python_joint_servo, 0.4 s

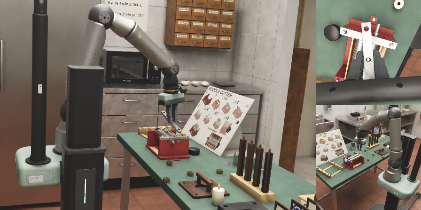R joints 99 8 10 120 -4 46 -104, 29 -420 1017, -3 -11 -99, -29 95 -9, 16. Torso joints 509. Camera -1562 329 1407, 90 -38 -18, -38 -92 7
arm.servo_j([1.736, 0.139, 0.167, 2.097, -0.077, 0.802, -1.816])
arm.gripper.move(0.016)
torso.move(0.509)

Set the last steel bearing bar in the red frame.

arm.servo_j([1.637, 0.055, 0.258, 2.215, -0.208, 0.531, -2.200])
arm.gripper.move(0.000)
